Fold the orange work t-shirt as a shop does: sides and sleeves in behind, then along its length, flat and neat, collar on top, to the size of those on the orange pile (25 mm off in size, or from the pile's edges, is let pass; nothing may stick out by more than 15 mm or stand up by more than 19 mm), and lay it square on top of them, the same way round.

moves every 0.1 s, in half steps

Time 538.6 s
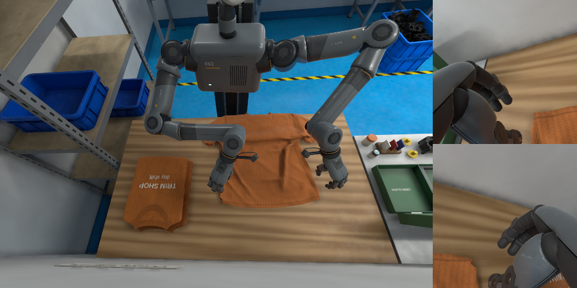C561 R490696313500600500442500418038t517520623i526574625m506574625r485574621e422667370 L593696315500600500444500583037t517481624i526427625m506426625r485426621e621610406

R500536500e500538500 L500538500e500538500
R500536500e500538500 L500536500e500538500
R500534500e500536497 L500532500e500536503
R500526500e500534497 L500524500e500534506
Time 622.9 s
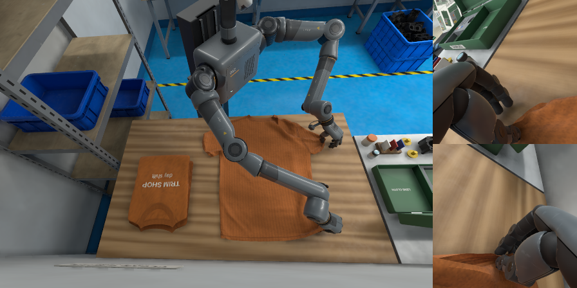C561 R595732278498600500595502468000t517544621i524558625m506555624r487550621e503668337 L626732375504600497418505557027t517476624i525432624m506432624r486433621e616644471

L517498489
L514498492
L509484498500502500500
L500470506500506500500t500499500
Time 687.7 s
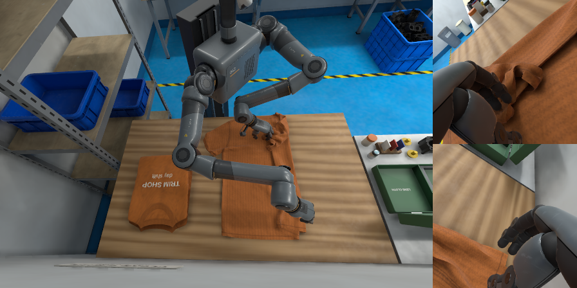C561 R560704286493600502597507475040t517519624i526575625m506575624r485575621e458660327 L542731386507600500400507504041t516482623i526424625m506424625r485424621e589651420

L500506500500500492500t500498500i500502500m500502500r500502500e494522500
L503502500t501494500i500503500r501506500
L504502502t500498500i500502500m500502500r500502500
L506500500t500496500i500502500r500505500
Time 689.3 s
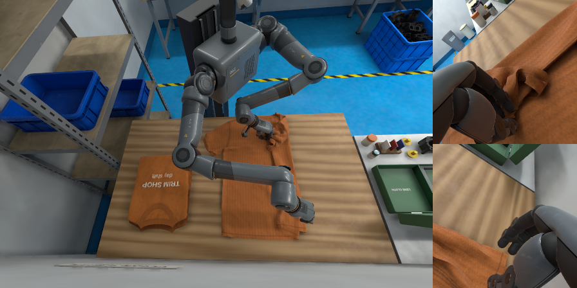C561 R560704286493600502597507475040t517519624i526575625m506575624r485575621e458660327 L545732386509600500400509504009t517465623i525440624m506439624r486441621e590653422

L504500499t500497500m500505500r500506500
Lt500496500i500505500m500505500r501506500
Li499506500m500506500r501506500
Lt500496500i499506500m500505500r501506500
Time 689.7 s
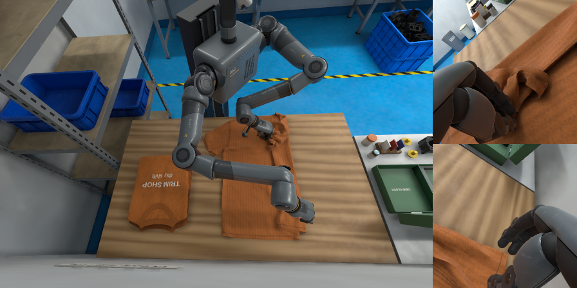C561 R560704286493600502597507475040t517519624i526575625m506575624r485575621e458660327 L546732386509600500400509504000t517463624i524446625m506446625r487449621e590653422

Lt500495500i499506499m500506499
L501500501t500494500i499506498m500507499
Lt501493498m500503498
Lt503476490i499514494m500508495
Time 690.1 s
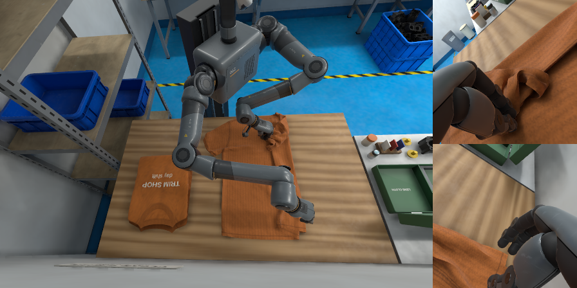C561 R560704286493600502597507475040t517519624i526575625m506575624r485575621e458660327 L546731386509600500400509504000t517462625i524450625m506448625r487453621e591653422

Lt506461480i498522489m500513493
Lt507457475i498526486m500515492
hold
hold
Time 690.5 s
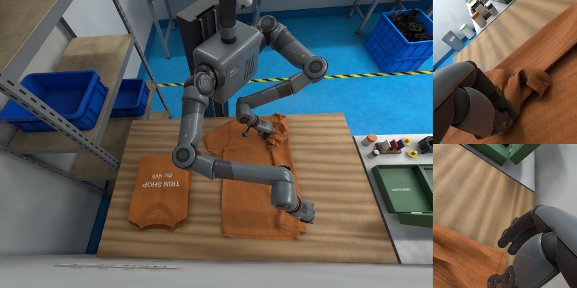C561 R560704286494600502597507475040t517519624i526575625m506575624r485575621e458660327 L546731386509600500400509504000t515456622i524453624m506448626r487453621e591653422

Lt508463478
Lt509466479
Lt509468480
Lm500514492
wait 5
L500496500500502503500
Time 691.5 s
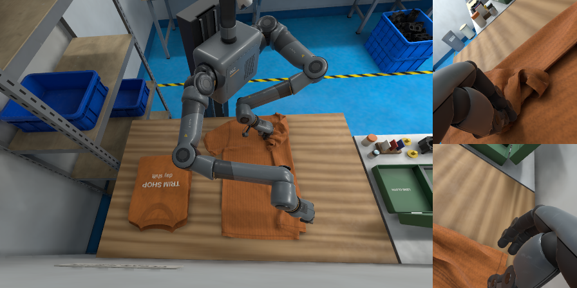C561 R560704286494600502597507475040t517519624i526575625m506575624r485575621e458660327 L546731386509600500400509504000t513452621i523454623m506448626r487453621e591653422

L497490500500502506500
L496484501500504508500
L493482501500504508500
L492482500500504508500
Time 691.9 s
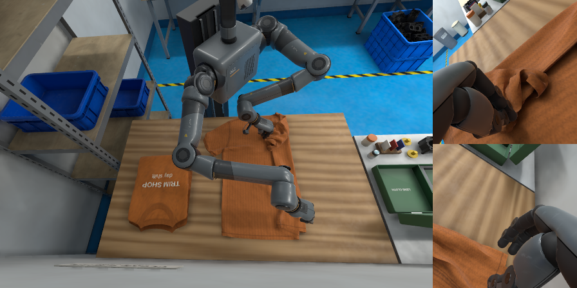C561 R560704286493600502597507475040t517519624i526575625m506575624r485575621e458660327 L545729386504600499400504506000t513452621i523454623m506448626r487453621e593651424

L486484499502504509500
L484488501502504509500
L484492501500504508500
hold
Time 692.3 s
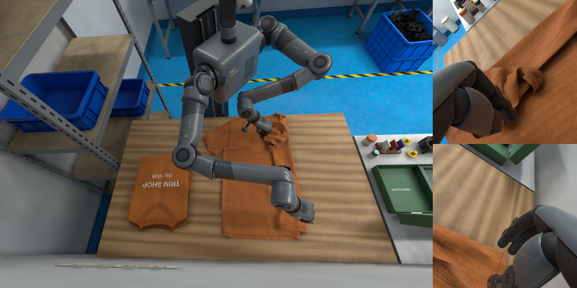C561 R560704286493600502597507475040t517519624i526575625m506575624r485575621e458660327 L541726386497600500401497510000t513452621i523454623m506448626r487453621e594651425

Lt505491497i500504498m500506496r500496500
hold
hold
Lt505488495i499508496
Lt504491496i499506497m500506497
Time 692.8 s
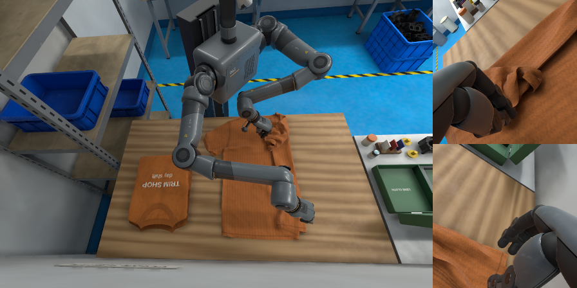C561 R560704286493600502597507475040t517519624i526575625m506575624r485575621e458660327 L541726386497600500401497510000t514452621i524450624m506447626r487449621e594651425

Lt503494497i500504498m500505497
Lt502497498i500503499m500504498
Lt502501499i500501500m500502499
Lt501504500i500499501m500501499
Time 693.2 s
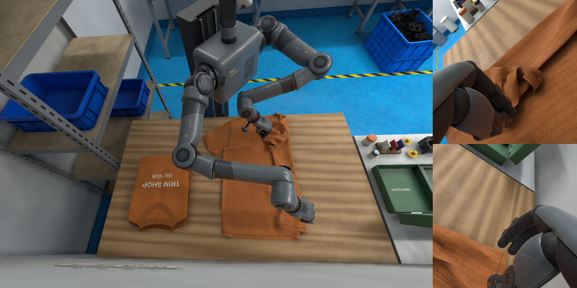C561 R560704286493600502597507475040t517519624i526575625m506575624r485575621e458660327 L541726386497600500401497510000t514454621i524450625m506447626r487449621e594651425

L507494502t501506501i500497501m500499500r500499500
L517486504503500500500t500508501i501494501m500497500r500497500
L524480505t500512501i501490501m500492501r499493500
L529480506501498499500t500507501m500496500r500496500
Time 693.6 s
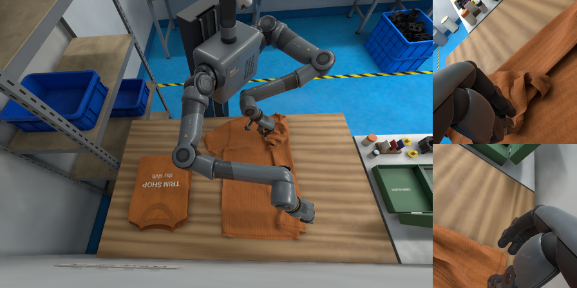C561 R560704286494600502597507475040t517519624i526575625m506575624r485575621e458660327 L545723387497600501401496510003t514464622i524446626m506442626r487444621e597649427

L534482507500498497500t501507501i501487502m500495500r499494500
L538486509t501503501i501490501m500498499e522478524
L542490510499498499500i501492500e523478528
L543496512t501500500i500495499e524484532
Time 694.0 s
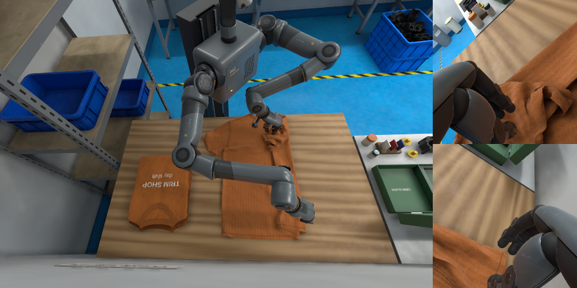C561 R560703286493600502597507475040t517519624i526575625m506575624r485575621e458660327 L554720389498600500400498508012t515468623i525439627m506439625r486440621e602644433

L548502513500498497500t501499500e527484535
L550504514
L545502513501498499500i500502498
L535502511t501499501m500501499
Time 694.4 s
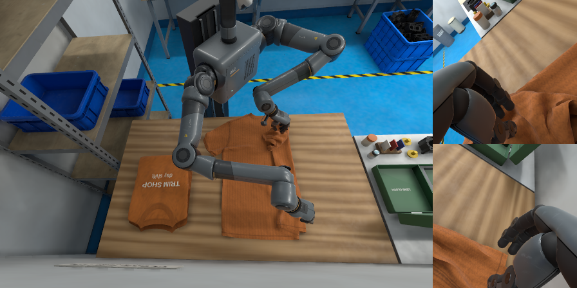C561 R560703286494600502597507475040t517519624i526575625m506575624r485575621e458660327 L564720392499600501400499507012t516467623i525438625m506439625r486440621e607641440

L525512510i500503499
L515520508
L510526505499500499500
L506532503
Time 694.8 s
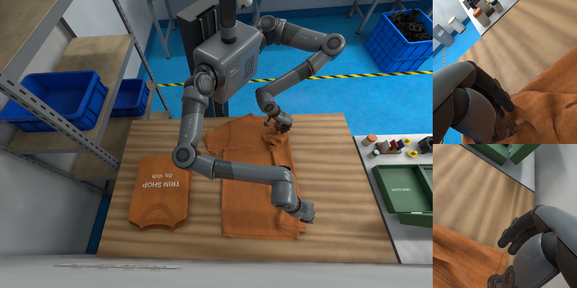C561 R560704286493600502597507475040t517519624i526575625m506575624r485575621e458660327 L567725393500600501400500507010t516466624i525440625m506440624r486440621e609642443

L501530501
L500524500
hold
L499504501
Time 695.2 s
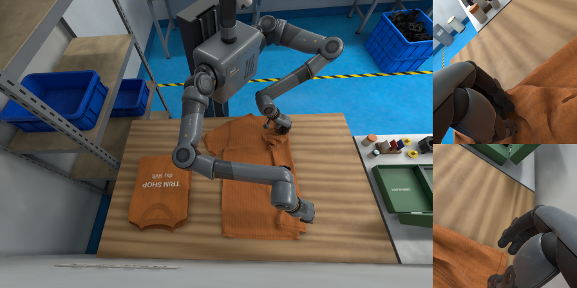C561 R560704286493600502597507475040t517519624i526575625m506575624r485575621e458660327 L568729393500600500400500507010t516466624i525440625m506440624r486440621e608645443

hold
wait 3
L500502500
L501504499500498500500
L501504499
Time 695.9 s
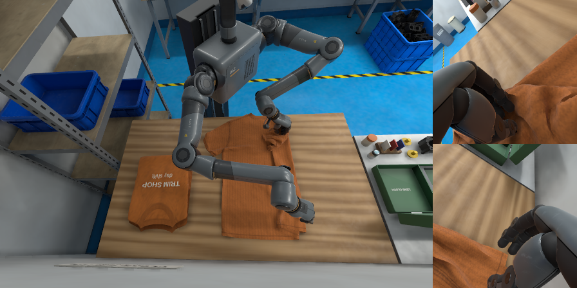C561 R560704286493600502597507475040t517519624i526575625m506575624r485575621e458660327 L567730393500600500400500506010t516466624i525440625m506440624r486440621e608646443

L500504500
L500504500
L500504500
L500504500
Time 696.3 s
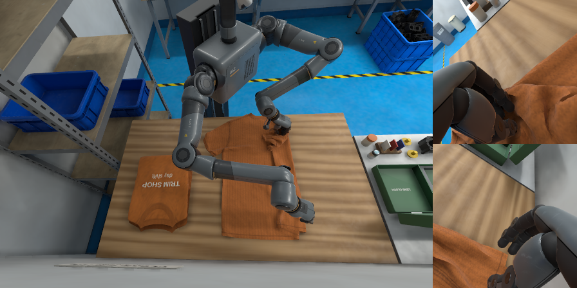C561 R560704286493600502597507475040t517519624i526575625m506575624r485575621e458660327 L568731393500600500400500506010t516466624i525440625m506440624r486440621e608646442

L500504500
hold
hold
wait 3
L499502501
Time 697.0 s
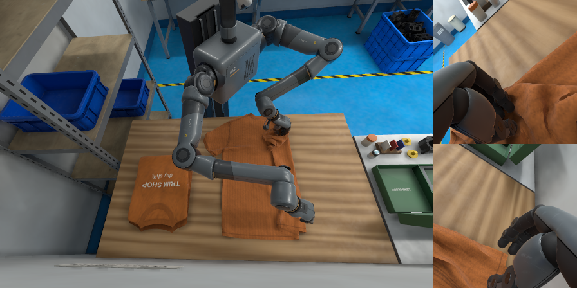C561 R560704286493600502597507475040t517519624i526575625m506575624r485575621e458660327 L568731393500600500400500506010t516466624i525440625m506440624r486440621e608647442

L499504501
L499504501
L500504500
L500504500
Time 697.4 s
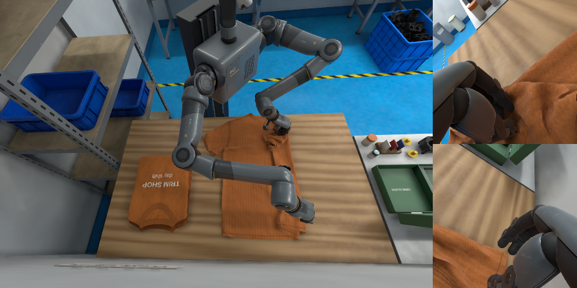C561 R560704286493600502597507475040t517519624i526575625m506575624r485575621e458660327 L567732393500600500400500506009t516466624i525440625m506440624r486440621e608647442

Lt501504500i500497500m500496500r500497500
L496502501499500499500t501505500i500496500
L493504501t501507500i501494500m500494501r500496500
L493504501t500507500i501493500m500493501r500496500
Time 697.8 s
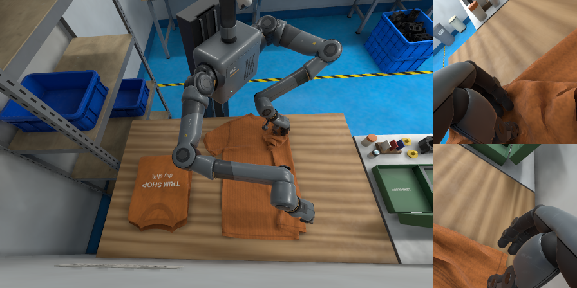C561 R560704286493600502597507475040t517519624i526575625m506575624r485575621e458660327 L567732393501600500400501506017t517470623i525436624m506436624r486436621e607648442

L493502501t500508500i501492500m500492501r500496500
L493502501t500509500i501491500m500491500r500495500
L493504501t500510500i501491500m500491500r500495500
L493504501t500509500i501491500m500491500r500495500
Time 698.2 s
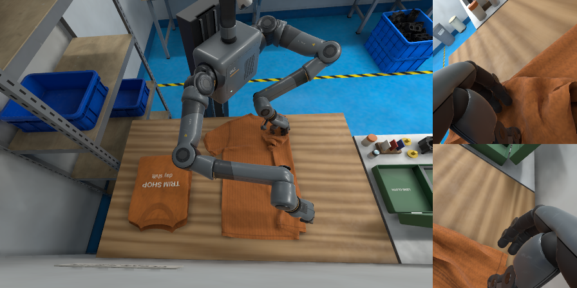C561 R560704286494600502597507475040t517519624i526575625m506575624r485575621e458660327 L565732393501600500400501506033t517478623i526428624m506428624r485430621e607649441

L493502501t499511500i501490500m500490500r499494500
L493502501t499511500i501491500m500491500
L494504500t499512500i501490500m500491500r499494500
L494504500t500511500i501491501m500493501
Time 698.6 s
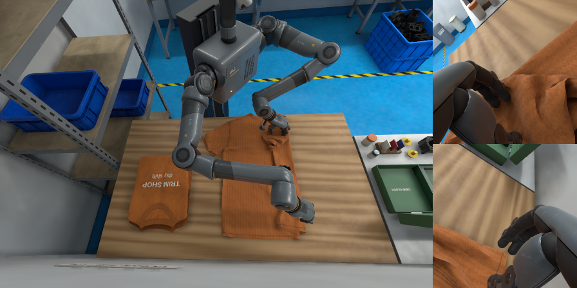C561 R560703286494600502597507475040t517519624i526575625m506575624r485575621e458660327 L564732393501600500400501506046t517483622i526422624m506419623r485423621e606649440

L492504500499500499500t500514500i501489501m500492501r499494500
L490504501t500514500
L493504501t500518500i501488500m500492501r500495500
L494504500501500499500t499515500i501489499
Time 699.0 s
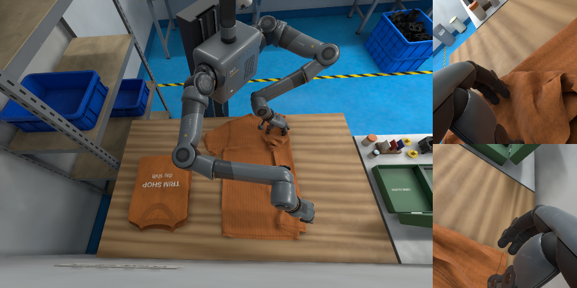C561 R560703286494600502597507475040t517519624i526575625m506575624r485575621e458660327 L562732394502600499400502506065t517494623i527414625m506412624r484418621e606650439

L494502500t499513499i501488499m500493500r500495500
L493504501t499508500i501494500m500495500r500497500
L491502502t499508500
L491498502t500503500i500502500m500499500r500498500
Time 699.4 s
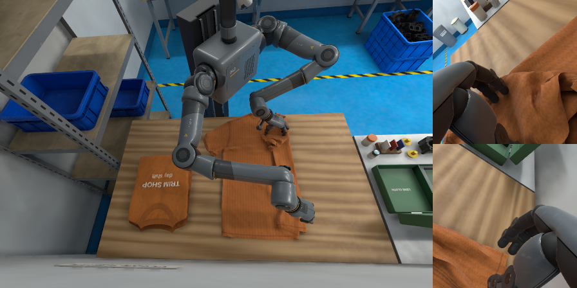C561 R560704286493600502597507475040t517519624i526575625m506575624r485575621e458660327 L561732394502600499400502506072t517497624i528408624m506410624r484414621e605651438

L490498501t500503500i500499500m500497500r499494500
L492502500t500501500r499493500
L494504500t500504500i500495500m500495500r499492500
L493502501499500499500m500495500
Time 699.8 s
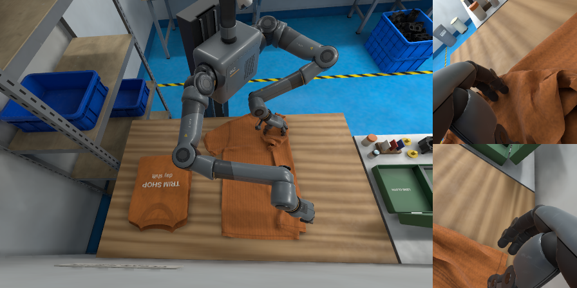C561 R560704286493600502597507475040t517519624i526575625m506575624r485575621e458660327 L559732394502600500400502506077t517500624i528406624m506406624r483407621e604651437

L493502501t500506500i500495500m500495500r500496500
L493504501t500506500i501494500m500494500r500496500
L493502501t501506499i501494500m500494500r500496500
L493502501t501505499i501494499m500493500r500495500
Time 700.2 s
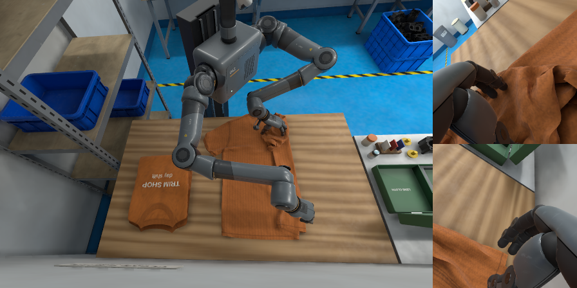C561 R560703286494600502597507475040t517519624i526575625m506575624r485575621e458660327 L558732394503600499400503506092t517507623i529399625m506399624r483401622e603652436

L494502500i501495498m500492500r499494500
L494504500t500503499i501495498m500493500
L494504500500500500500t500501500m500495500
Li500499500
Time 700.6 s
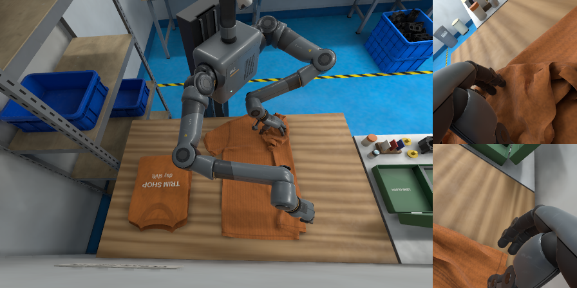C561 R560703286494600502597507475040t517519624i526575625m506575624r485575621e458660327 L556733394504600499400504506096t517511622i529392622m506391624r482396622e602653435

Li500503501m500499500
L501502501i499505502
Li499506502m500501500
Li499506502m500502500
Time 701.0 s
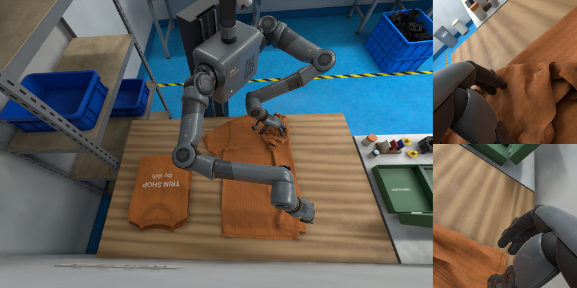C561 R560704286494600502597507475040t517519624i526575625m506575624r485575621e458660327 L556733394504600499400504506096t517511622i529397624m506392624r482395622e602653434

Li499506501
Li499505501m500502500
Li500504501m500503500
Li500504501
L500498500m500503501
L500486500501502501500i500504501
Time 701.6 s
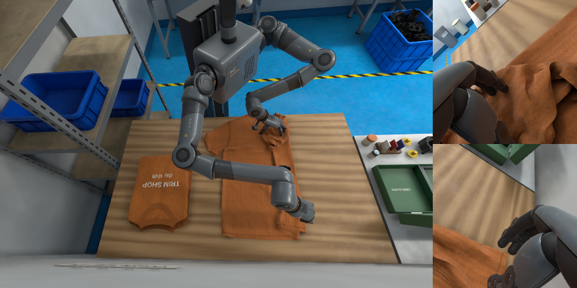C561 R560704286493600502597507475040t517519624i526575625m506575624r485575621e458660327 L556733394504600499400504506096t517511622i528403626m506394624r482395622e602653435

L499472499i500500501r500503500
L494460497501504501500t500494502i501500500m500502500r501508499
L488450492501506504500t500483503i500505500m500505500
L478442485500510506500t500497501i500499499m500503500r500501500e500470494
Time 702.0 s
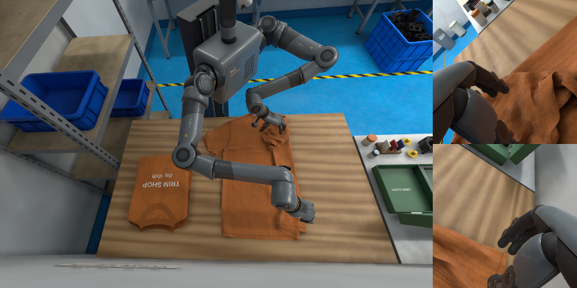C561 R560704286493600502597507475040t517519624i526575625m506575624r485575621e458660327 L555724393502600500400502509086t517505624i528406626m506397625r483403621e603650435

L470438479501512504500t500497500i500499499m500507500r500503500e490460480
L461442476501514504500t500501499i500499499m500510500r500505500e480440467
Re500502500 L459452473501514504500t500493499i499506499m500511500r501511500e476438465
L459462476501510504500t500492499i499509499m500510500r500505500e474456469
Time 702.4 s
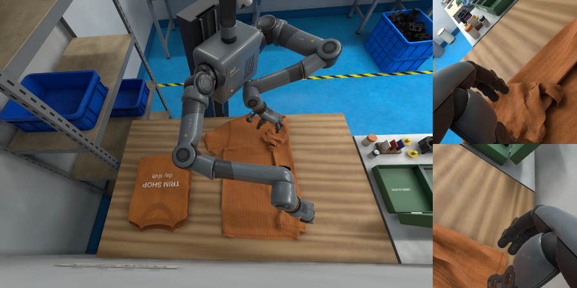C561 R560704286493600502597507475040t517519624i526575625m506575624r485575621e458660327 L547712388498600500402498519076t517500624i528408625m506408625r483408621e600638429

L468474483501506504500t500492500i500503500m500505500r500505500e480466478
L485488492t500496500i500503500m500503500r500503500e491482490
L497496497500502500500t500493500i500505500m500502500
Lt500487499i499510499m500504499
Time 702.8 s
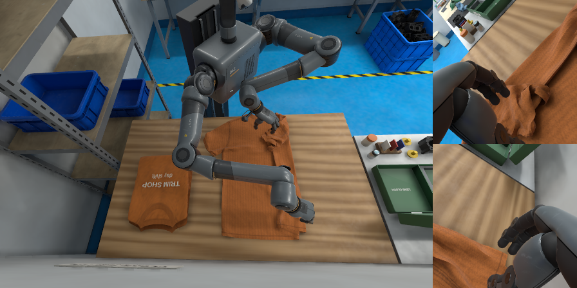C561 R560703286494600502597507475040t517519624i526575625m506575624r485575621e458660327 L542708385497600501403496522062t517492624i527414625m506414625r484413621e597634426

Lt499500500i500501500m500501500
Li500497500m500499500
hold
Lt500498500i500503500m500502500r500502500
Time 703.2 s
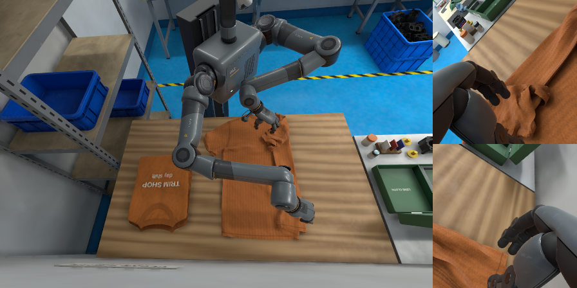C561 R560704286493600502597507475040t517519624i526575625m506575624r485575621e458660327 L542708385497600501403497522060t516491624i527415625m506414625r484414621e597634426

L513500496500498500500i500505500m500505500r500505500
L526502493499496501500i500505500
L534504490499494501500t500496500i500505500m500505500r500505500
L539504489499494499500t500495500i500505500m500505500r501507500
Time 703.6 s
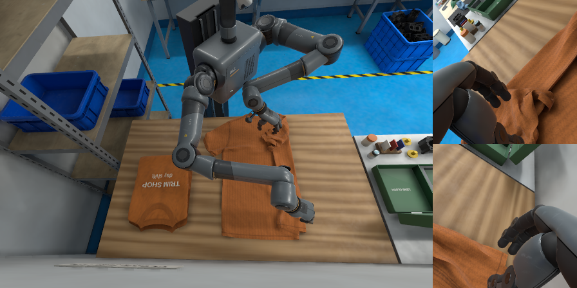C561 R560704286494600502597507475040t517519624i526575625m506575624r485575621e458660327 L547709384496600500402496520050t517487624i526421625m506419625r484419621e599634429

L543506485500494497500t500491500i500505500m500505500r500505500
L545508484500492497500t500495500i500505500m500507500r501506500
L545510484499492499500t500492500i500505500r500505500
L546514482499492499500i499506500m500506500r501507500
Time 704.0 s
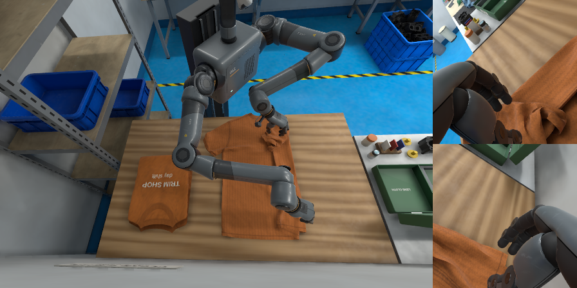C561 R560704286494600502597507475040t517519624i526575625m506575624r485575621e458660327 L557711380498600500401498514036t517480624i526427625m506427625r485426621e602634433

L546518479500490497500t500490500m500505500r501510500
L546522479500490497500t500494500i499506500m500507500r501506500
L540526482499490499500t500495500i500505500r500505500e504504504
L535532485499492499500t500495500i500505500m500505500r500505500
